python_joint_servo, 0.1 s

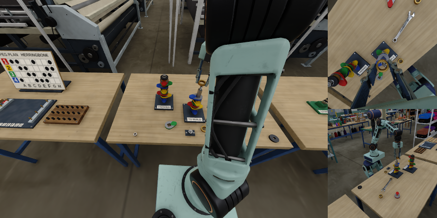R joints -31 20 -47 93 15 74 11, 495 -45 1117, 0 0 -100, -49 -87 0, 40. Torso joints 357. Base. Camera -6 139 1487, 62 3 -78, 5 -100 0
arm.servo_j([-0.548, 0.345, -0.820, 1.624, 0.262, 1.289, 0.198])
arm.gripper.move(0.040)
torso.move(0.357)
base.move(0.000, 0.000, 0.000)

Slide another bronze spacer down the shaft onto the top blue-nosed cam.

arm.servo_j([-0.556, 0.334, -0.817, 1.685, 0.256, 1.239, 0.197])
arm.gripper.move(0.037)
